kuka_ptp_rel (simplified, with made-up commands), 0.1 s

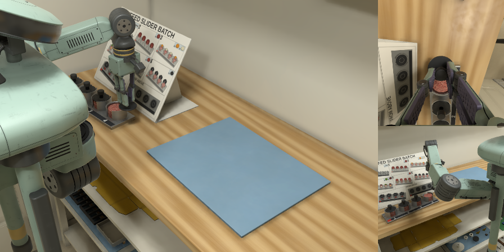R joints -98 107 65 112 64 105 62, 541 242 107, 0 -1 -100, -99 -10 0, 22. Torso joints 586. Base. Camera -61 -776 757, 54 64 -54, 77 -64 2

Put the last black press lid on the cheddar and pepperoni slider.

PTP_REL {A1 -1.03, A2 0.36, A3 1.34, A4 -1.49, A5 0.54, A6 -0.66, A7 2.89}
GRIP(16.3)
